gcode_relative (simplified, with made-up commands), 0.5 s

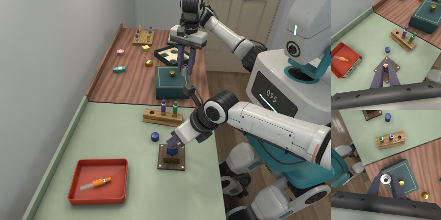R 340 -281 148, 0 0 -100, 68 -74 0, 32. L 477 16 94, 25 -44 -86, -87 -49 0, 16. Base. Camera 646 463 654, -22 -71 -67, -96 27 3

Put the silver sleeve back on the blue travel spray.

T1 G91 G1 X0.0 Y0.0 Z0.0 A0.0 B0.0 C0.0 S23.4
T2 G91 G1 X-0.6 Y1.3 Z2.9 A0.0 B0.0 C0.0 S43.3
